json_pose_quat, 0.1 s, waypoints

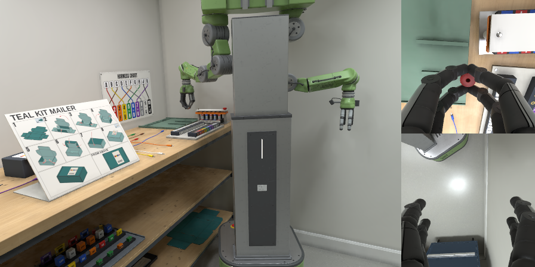R 40 -479 37, 0 0 -100, 89 -46 0, 126, tips 18 -74 147, 18 74 147, -18 74 147, -18 -74 147. L 434 403 124, 0 0 -100, -38 -93 0, 0, tips 19 5 147, 18 -7 147, -18 -6 146, -18 6 147. Base. Camera -1508 200 370, 97 6 -22, 5 -100 -5
{"right": {"position": [0.040, -0.479, 0.037], "rotation": [0.001, -0.856, -0.518, 0.000], "gripper": 0.126, "thumb": [0.018, -0.074, 0.147], "index": [0.018, 0.074, 0.147], "middle": [-0.018, 0.074, 0.147], "ring": [-0.018, -0.074, 0.147]}, "left": {"position": [0.434, 0.403, 0.124], "rotation": [0.001, -0.981, 0.192, 0.000], "gripper": 0.000, "thumb": [0.019, 0.005, 0.147], "index": [0.018, -0.007, 0.147], "middle": [-0.018, -0.006, 0.146], "ring": [-0.018, 0.006, 0.147]}, "base": [0.000, 0.000, 0.000]}

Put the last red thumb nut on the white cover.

{"right": {"position": [0.040, -0.478, 0.037]}, "left": {"position": [0.446, 0.354, 0.134], "rotation": [0.000, -0.999, -0.053, -0.001], "thumb": [0.019, -0.003, 0.143], "index": [0.018, 0.005, 0.142], "middle": [-0.018, 0.005, 0.142], "ring": [-0.018, -0.005, 0.141]}}
